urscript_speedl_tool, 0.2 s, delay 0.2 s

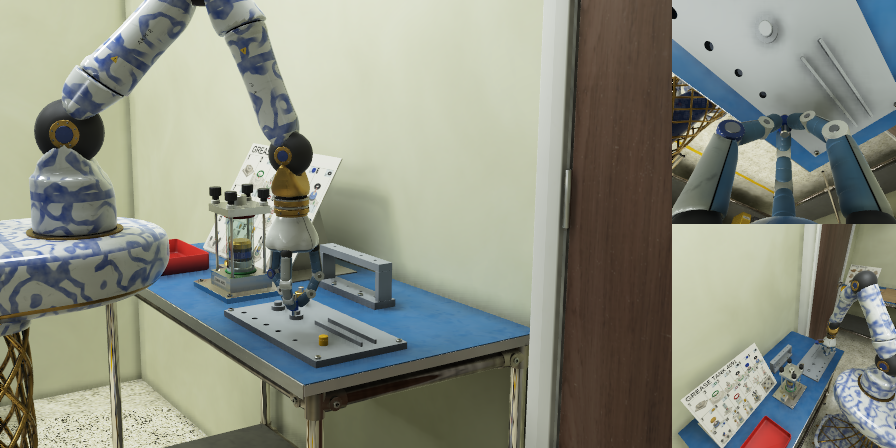R -74 408 1461, 1 100 0, 75 0 -66, 9, tips 0 -11 145, 11 7 145, -12 6 146. Base. Camera 472, 0 19 98, 100 0 0

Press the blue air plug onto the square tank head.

speedl(in_tool([0.166, -0.120, -0.110, 0.02, 0.00, -1.09]), a=5)
rq_move(207)
set_thumb([0.000, 0.000, 0.000])
set_index([0.000, 0.000, 0.000])
set_middle([0.000, 0.000, 0.000])
set_base([0.000, 0.000, 0.00])
